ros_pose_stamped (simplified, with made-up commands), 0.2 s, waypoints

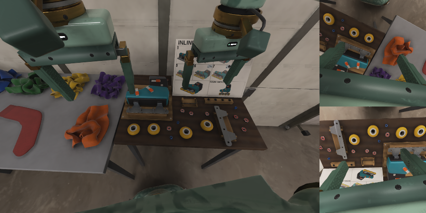R 373 -176 1114, 0 0 -100, 0 100 0, 110. L 340 78 1155, 0 0 -100, 0 100 0, 110. Base. Camera 160 -13 1315, 60 -10 -80, -16 -99 0
right_pose: {position: {x: 0.3734, y: -0.1762, z: 1.1144}, orientation: {x: 0.000, y: -1.000, z: 0.000, w: 0.001}}
right_gripper: {position: 0.1100}
left_pose: {position: {x: 0.3402, y: 0.0780, z: 1.1549}, orientation: {x: 0.000, y: -1.000, z: 0.000, w: 0.001}}
left_gripper: {position: 0.1100}
base: {forward: 0.0000, left: 0.0000, turn_left: 0.000}

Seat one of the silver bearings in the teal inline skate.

right_pose: {position: {x: 0.3727, y: -0.1751, z: 1.1149}, orientation: {x: 0.000, y: -1.000, z: 0.000, w: 0.000}}
left_pose: {position: {x: 0.3395, y: 0.0791, z: 1.1551}, orientation: {x: 0.000, y: -1.000, z: 0.000, w: 0.000}}
base: {forward: 0.0176, left: -0.0175, turn_left: 0.113}
